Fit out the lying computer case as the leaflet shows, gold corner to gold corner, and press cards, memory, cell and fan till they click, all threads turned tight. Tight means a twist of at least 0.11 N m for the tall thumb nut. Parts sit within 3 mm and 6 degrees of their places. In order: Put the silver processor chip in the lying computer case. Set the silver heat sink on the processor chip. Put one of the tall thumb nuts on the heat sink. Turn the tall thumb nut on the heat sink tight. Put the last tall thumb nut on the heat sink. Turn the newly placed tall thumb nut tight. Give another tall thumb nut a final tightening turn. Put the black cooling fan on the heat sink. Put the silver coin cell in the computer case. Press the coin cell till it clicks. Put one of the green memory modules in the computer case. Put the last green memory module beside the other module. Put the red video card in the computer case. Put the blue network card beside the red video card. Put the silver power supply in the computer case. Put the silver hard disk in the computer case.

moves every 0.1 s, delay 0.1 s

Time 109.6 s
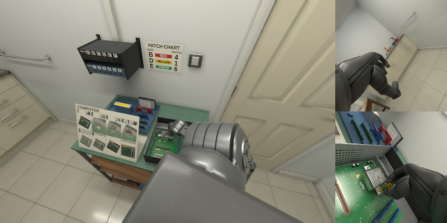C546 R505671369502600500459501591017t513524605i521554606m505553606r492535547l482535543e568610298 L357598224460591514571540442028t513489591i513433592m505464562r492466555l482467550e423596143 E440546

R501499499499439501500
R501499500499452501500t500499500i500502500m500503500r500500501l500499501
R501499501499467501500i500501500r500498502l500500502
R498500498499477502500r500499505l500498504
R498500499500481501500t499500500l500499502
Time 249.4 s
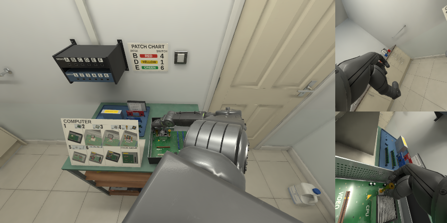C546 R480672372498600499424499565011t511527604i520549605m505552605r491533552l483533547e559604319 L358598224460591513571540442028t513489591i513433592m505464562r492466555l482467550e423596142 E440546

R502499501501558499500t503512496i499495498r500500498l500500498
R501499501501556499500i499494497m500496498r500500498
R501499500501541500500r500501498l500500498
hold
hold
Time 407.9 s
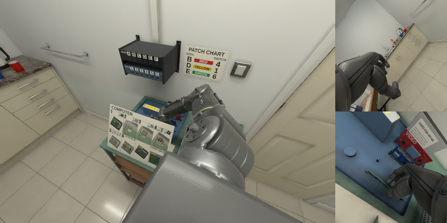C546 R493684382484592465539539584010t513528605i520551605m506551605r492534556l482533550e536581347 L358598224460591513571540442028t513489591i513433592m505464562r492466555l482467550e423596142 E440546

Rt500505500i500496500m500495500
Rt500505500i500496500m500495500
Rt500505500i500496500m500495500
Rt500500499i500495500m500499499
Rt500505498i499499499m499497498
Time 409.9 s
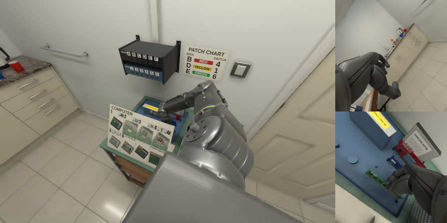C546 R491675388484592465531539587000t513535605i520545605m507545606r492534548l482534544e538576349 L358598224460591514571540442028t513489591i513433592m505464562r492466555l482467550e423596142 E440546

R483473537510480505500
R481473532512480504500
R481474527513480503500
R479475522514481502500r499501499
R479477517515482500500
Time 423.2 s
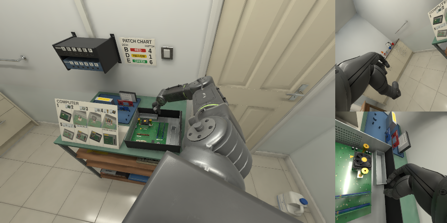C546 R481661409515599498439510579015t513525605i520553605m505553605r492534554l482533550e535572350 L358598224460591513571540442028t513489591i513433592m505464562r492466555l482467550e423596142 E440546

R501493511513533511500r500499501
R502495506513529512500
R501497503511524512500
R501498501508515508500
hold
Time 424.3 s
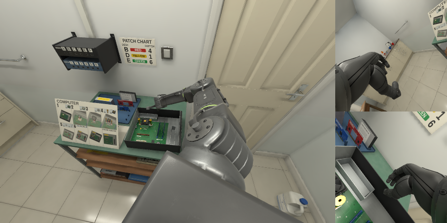C546 R481658414500599514482486597015t513525605i520553605m505553605r492534555l482533550e536574350 L358598224460591514571540442028t513489591i513433592m505464562r492466555l482467550e423596142 E440546

B520501500
B528502500
B535502500
B542503501
B547503501
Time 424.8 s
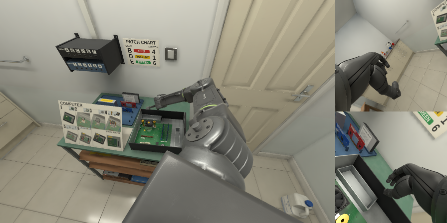C546 R481658414500599514482486597015t513525605i520553605m505553605r492534555l482533550e533574351 L357598224460591514571540442028t513489591i513433592m505464562r492466555l482467550e421596143 E440546

B552503501
B556503500
B559503500
B561504500
B561504501
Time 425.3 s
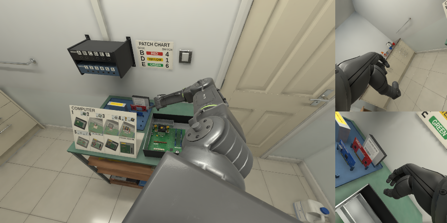C546 R481658414500599514482486597015t513525605i520553605m505553605r492534555l482533550e533574351 L358598224460591513571540442028t513489591i513433592m505464562r492466555l482467550e420596144 E440546

B561504501
B559503501
B556503500
B551503500
B546503500
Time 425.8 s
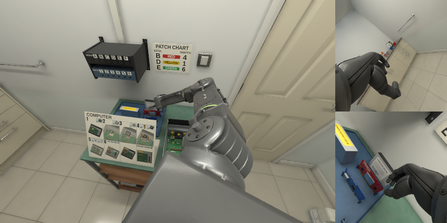C546 R482659414500599514482486597015t513525605i520553605m505553605r492534555l482533550e535574350 L358598224460591513571540442028t513489591i513433592m505464562r492466555l482467550e422596143 E440546

B540502501
B534502500
B526502500
B518501500
B510500500
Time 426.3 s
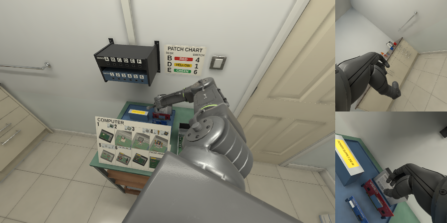C546 R482659413500599514482486597015t513525605i520553605m505553605r492534555l482533550e537574349 L358598224460591513571540442028t513489591i513433592m505464562r492466555l482467550e424596141 E440546

hold
hold
hold
hold
hold
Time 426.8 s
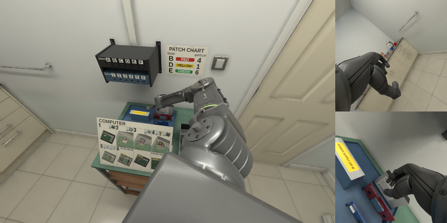C546 R481658414500599514482486597015t513525605i520553605m505553605r492534555l482533550e536574350 L358597224460591514571540442028t513489591i513433592m505464562r492466555l482467550e423596142 E440546

R505508500498506501500
R511515499495512501500
R518521499493520502500
R519521499491523502500
R517517499492522501500
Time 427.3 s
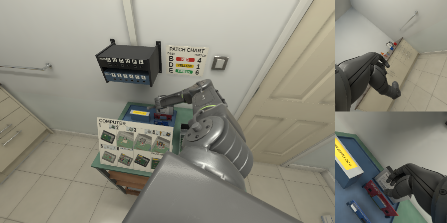C546 R485664414500600508497492600015t513525605i520553605m505553605r492534555l482533550e534578349 L358598224460591514571540442028t513489591i513433592m505464562r492466555l482467550e423596142 E440546

R512513499493518500500
R507507499496511500500
hold
hold
hold
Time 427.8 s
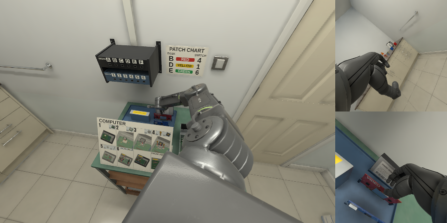C546 R489668413500600500518500598015t513525605i520553605m505553605r492534555l482533550e531580348 L358598224460591514571540442028t513489591i513433592m505464562r492466555l482467550e424596142 E440546

R501499499500500500500
hold
R501502499
R502507498
R503513497
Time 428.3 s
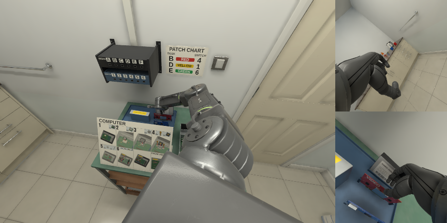C546 R490669414500600500518500598015t513525605i520553605m505553605r492534555l482533550e530581348 L358598224460591513571540442028t513489591i513433592m505464562r492466555l482467550e423596142 E440546

R502515497
R501513498
R500510499
R500506499
R501503499
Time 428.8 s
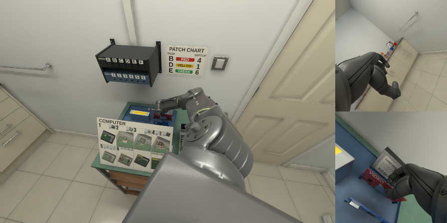C546 R490675413500600500518500598015t513525605i520553605m505553605r492534555l482533550e528585347 L358598224460591513571540442028t513489591i513433592m505464562r492466555l482467550e423596142 E440546

hold
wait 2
Rt499504499i500498500m500498500
Rt499507499i500496500m500496500
Ri500496500m500495500
Rt500504500i500496500m500495500
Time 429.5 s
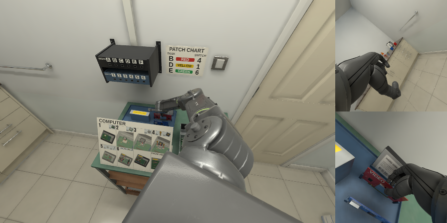C546 R490675413500600500518500598008t512530604i520550605m505550605r492534555l482533550e528585347 L358598224460591513571540442028t513489591i513433592m505464562r492466555l482467550e423596142 E440546

Rt500503500i500496500m500495500
Rt500503500i500495500m500495500
Rt500504500i500495500m500495500
Rt500501500i499497500m500499500
Rt501506498i499498499m500498498r500500499
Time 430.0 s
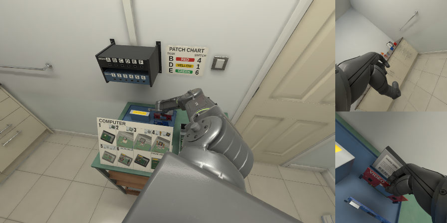C546 R490675413500600500518500598000t512533605i521545606m505544606r492534555l482533550e528585347 L358598224460591514571540442028t513489591i513433592m505464562r492466555l482467550e423596142 E440546

Rt502513495i498496497m500495496r500500498l501500498
Rt502516493i498494497m499493496r500500497
hold
Ri499492497m499492496r500500498l501500498
Rr500500498
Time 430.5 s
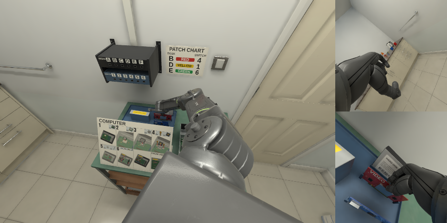C546 R490675413500600500518500598000t512535604i519545605m504545605r492533553l482533548e528585347 L358598224460591513571540442028t513489591i513433592m505464562r492466555l482467550e423596142 E440546

Rr500500498l501500498
Ri498493497r500500498l500500498
hold
Rr500500498l500501498
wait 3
R500495499r500501499l500501499
R500491499
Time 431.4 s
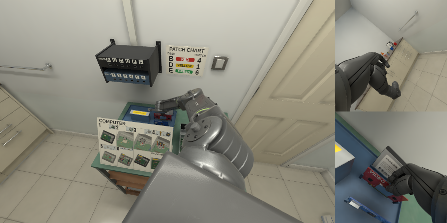C546 R490675413500600500518500598000t513535604i520544605m505544605r492533549l482534544e528585347 L358598224460591513571540442028t513489591i513433592m505464562r492466555l482467550e423596142 E440546

R501486499
R501483499
R501480499t501514494r500501499
R500478498
R499476495501500500500
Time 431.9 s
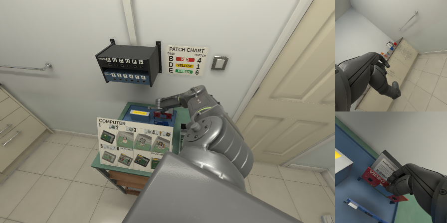C546 R490669413500600500518500598000t513535604i520544605m505544605r492535547l482535543e532580348 L358598224460591513571540442028t513489591i513433592m505464562r492466555l482467550e423596142 E440546

R496475491502499500500
R490470486503499500500r499501500
R483464484504498501500
R477460484503498501500
R473460486502498501500
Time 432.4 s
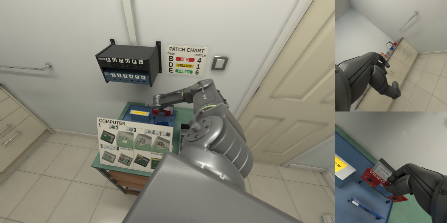C546 R486657409500600504516496599000t512535604i520544605m505544605r491536547l482535543e537573350 L358598224460591513571540442028t513489591i513433592m505464562r492466555l482467550e423596142 E440546

R473464489500498501500e496488504
R478469492499499501500
R487480495
hold
R499497499
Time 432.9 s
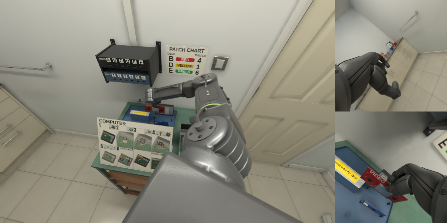C546 R476644405499600505515496599000t512535604i520544605m505544605r491536547l482535543e537569351 L358598224460591513571540442028t513489591i513433592m505464562r492466555l482467550e424596142 E440546

hold
hold
hold
hold
B497501499
B490504498
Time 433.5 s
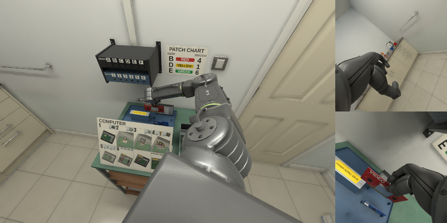C546 R476644405499600504515496599000t512535604i520544605m505544605r491536547l482535543e537570351 L358598224460591513571540442028t513489591i513433592m505464562r492466555l482467550e424596142 E440546

B480509496
B469514493
B459518491
B450521489
B444524488
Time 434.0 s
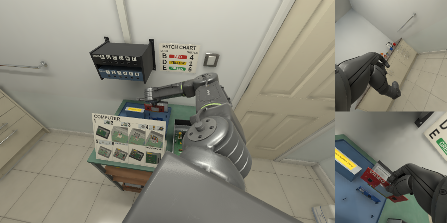C546 R477644405499600504515496599000t512535604i520544605m505544605r491536547l482535543e538569350 L359598223460591513571540442028t513489591i513433592m505464562r492466555l482467550e425595140 E440546

B440527487
B438528486
B437528486
B438527486
B442525487
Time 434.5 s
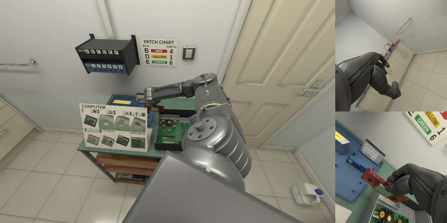C546 R476644405498600504515496599000t512535604i520544605m505544605r491536547l482535543e537570351 L358598224460591514571540442028t513489591i513433592m505464562r492466555l482467550e423596142 E440546

B448523489
B455520491
B463516492
B473511494
B485507496
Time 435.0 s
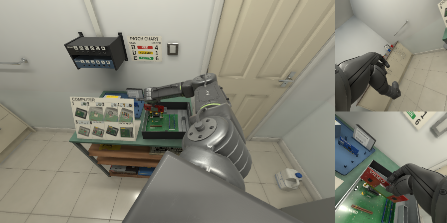C546 R475644406498600505514496599000t512535604i520544605m505544605r491536547l482535543e535570352 L357598224460591514571540442028t513489591i513433592m505464562r492466555l482467550e422596143 E440546

hold
hold
hold
hold
hold
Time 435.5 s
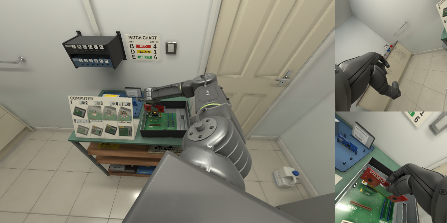C546 R476645405499600504515496599000t512535604i520544605m505544605r491536547l482535543e537570350 L358598224460591513571540442028t513489591i513433592m505464562r492466555l482467550e424596141 E440546

hold
hold
hold
hold
hold
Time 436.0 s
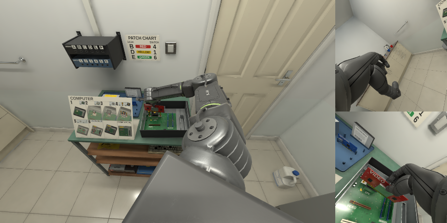C546 R476644405499600504515496599000t512535604i520544605m505544605r491536547l482535543e536570351 L358598224460591513571540442028t513489591i513433592m505464562r492466555l482467550e423596142 E440546

hold
hold
R500510495500498500500
R499524491499496499500
R498541485498492498500
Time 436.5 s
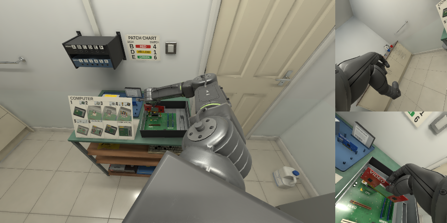C546 R476647405499600504513496599000t512535604i520544605m505544605r491536547l482535543e536571351 L358598224460591514571540442028t513489591i513433592m505464562r492466555l482467550e423596142 E440546

R498548481498490498500
R498546481498491499500
R499538483498492500500
R500523489
hold
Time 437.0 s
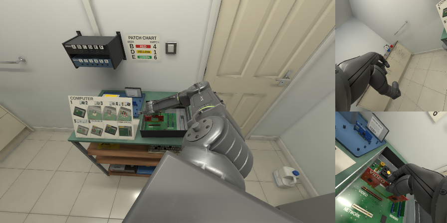C546 R475666398500600501500499600000t512535604i520544605m505544605r491536547l482535543e533579349 L358598224460591514571540442028t513489591i513433592m505464562r492466555l482467550e424596142 E440546

hold
hold
R500505499502500500500
R500510499504501500500
R500512499504501500500
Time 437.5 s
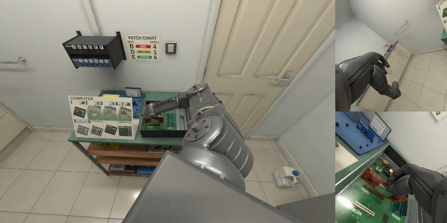C546 R475668397500600502500498600000t512535604i520544605m505544605r491536547l482535543e532580348 L358598224460591513571540442028t513489591i513433592m505464562r492466555l482467550e423596142 E440546

R500509500503501500500
R500507499
R501505499
R501503499
R501502499
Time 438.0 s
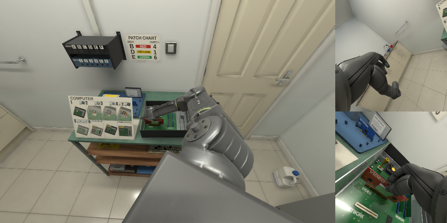C546 R475671398500600505501495600000t513535604i520544605m505544605r491536547l482535543e530583348 L358598224460591514571540442028t513489591i513433592m505464562r492466555l482467550e424596142 E440546

hold
hold
hold
R501502498t502525487i496487494m499488493l500500501
R501503497t506537475i494481489m498481488r500500501
R501505497t506539472i494479488m498480487
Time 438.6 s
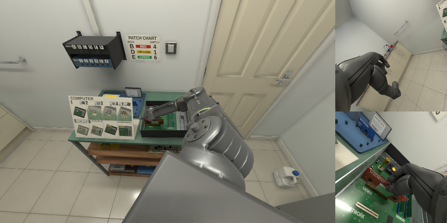C546 R475672398500600505501495600000t513536603i520544605m506544605r491536547l482535543e530583348 L358598224460591514571540442028t513489591i513433592m505464562r492466555l482467550e424596142 E440546

R502506497r500501500
R502508498l500500499
R503511498m498480486
R503513498r500500499
R503514498t508538471
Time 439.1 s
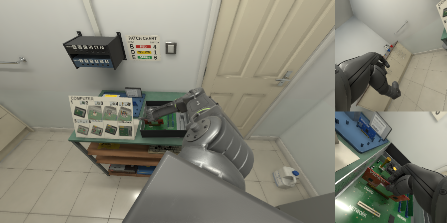C546 R474673398500600506501494600000t512536603i520544605m505544604r491537547l481535543e529584348 L358598224460591514571540442028t513489591i513433592m505464562r492466555l482467550e424596143 E440546

R503515499
R504515499
R503515499
R502512499
R502509500
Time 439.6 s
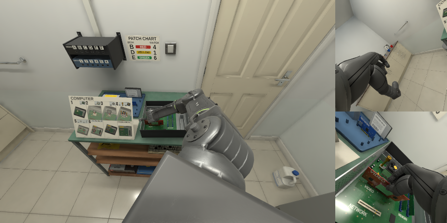C546 R474674398500600506501494600000t512536603i520544605m505544604r491536547l481535543e528585348 L357598225460591514571540442028t513489591i513433592m505464562r492466555l482467550e423596144 E440546

R502504501
R502501501
R502499501
R501499501e498496502
R501499500
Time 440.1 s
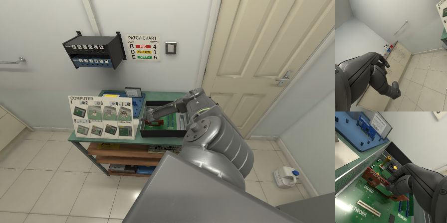C546 R474673397500600505501495600000t513536603i520544605m505544604r491536547l481535543e529584347 L358598224460591513571540442028t513489591i513433592m505464562r492466555l482467550e423596142 E440546

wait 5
R501500499
hold
hold
R502500500t506533478i495483491m498482489l500501500
R502499501t504527485i496486493m499486492
R501498502t503520490i497490495m499489494
R501498502t502517493i497492497m499491496
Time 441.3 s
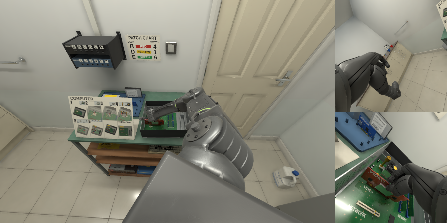C546 R475673397500600505501495600000t513535604i521543605m504544605r491536547l481535542e529583348 L358598224460591514571540442028t513489591i513433592m505464562r492466555l482467550e424596142 E440546

R501498501t501514494i497494497m500492496
Rt502513495i498494498m501493497
Rt501512496i498495498m501494497
Rt501511496i499496498
Rt501510496i499496498m500495497
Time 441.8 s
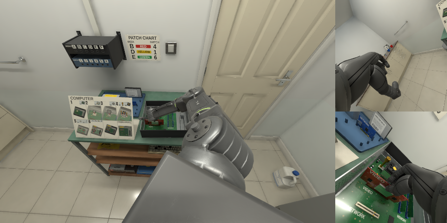C546 R475673398500600505501495600000t513534604i520544605m506544605r491536547l481536542e529583347 L358598224460591514571540442028t513489591i513433592m505464562r492466555l482467550e424596142 E440546

Rt501507497i499497499m499496498
Rt500503499i500499500m499499499
R501497499t500499500i500501500m500501500
R501496499t500499500i500501500m500501500
R501494499t500498500i500502500m500502500
R501493499t500498500i500502500m500502500
R501491500t500495500i500506500m500506500r500499501l500500501
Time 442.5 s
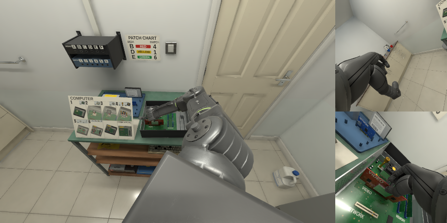C546 R475672398500600505501495600003t513531604i520547605m506547605r491536547l481536542e530582348 L358598224460591514571540442028t513489591i513433592m505464562r492466555l482467550e423596142 E440546

R505487506t500495500i500506500m500506500r500500503l501498502
R510483514501499501500t500496500m500505500r500499504l501498505
R518480524502499503500r500497504l501498504
R524479532502499505500r500498504l500499504
R528481538502500506500t500499500r500499504l500500503
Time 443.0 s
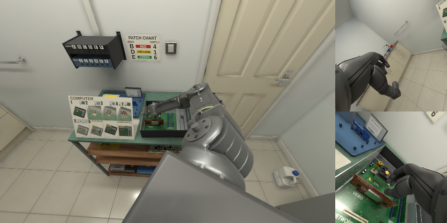C546 R480665405498600506500494600014t513526604i520553605m506553605r491533552l482533548e535578349 L358598224460591514571540442028t513489591i513433592m505464562r492466555l482467550e424596142 E440546

R529483540503500507500
R527486536503500507500l501500501
R523489529503500506500r500500501
R515492518
R507495508501500502500
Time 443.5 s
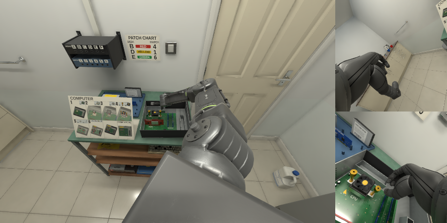C546 R490659420489599510501490600015t513526604i520553605m506553605r492533555l482533550e539574349 L358598224460591513571540442028t513489591i513433592m505464562r492466555l482467550e423596142 E440546

hold
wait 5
R500499498
hold
hold
hold
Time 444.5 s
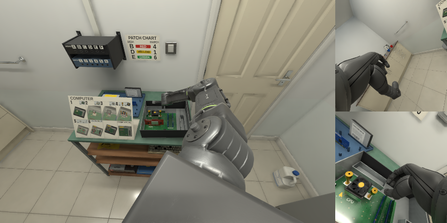C546 R490659420488599510501490600015t513526604i520553605m506553605r492533555l482533550e539574349 L358598224460591513571540442028t513489591i513433592m505464562r492466555l482467550e423596142 E440546

hold
B505496504
B513488510
B523480518
B532472524
B540466530
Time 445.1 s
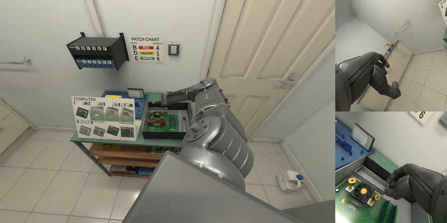C546 R489658421488599510501490599015t513526604i520553605m506553605r492533555l482533550e536574354 L357598225460591514571540442028t513489591i513433592m505464562r492466555l482467550e422596146 E440546

B546461535
B550458538
B552457539
B552457539
B550459538
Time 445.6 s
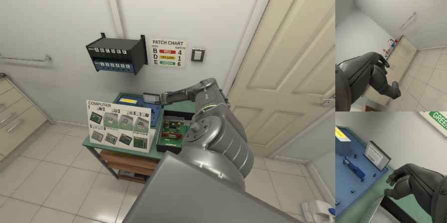C546 R490659420488599510501490600015t513526604i520553605m506553605r492533555l482533550e535574352 L357598224460591513571540442028t513489591i513433592m505464562r492466555l482467550e423596144 E440546

B545461535
B539466531
B532472525
B524480518
B514488510
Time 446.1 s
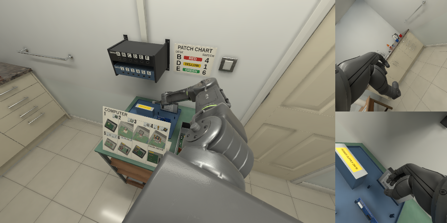C546 R490659419488599510501490600015t513526604i520553605m506553605r492533555l482533550e539574349 L358598223460591513571540442028t513489591i513433592m505464562r492466555l482467550e424595140 E440546

R501497496
hold
hold
hold
hold
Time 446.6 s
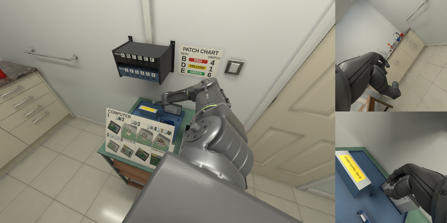C546 R490659420488599510501490599015t513526604i520553605m506553605r492533555l482533550e539574350 L358598224460591514571540442028t513489591i513433592m505464562r492466555l482467550e423596143 E440546

hold
hold
hold
hold
R505506488498506498500
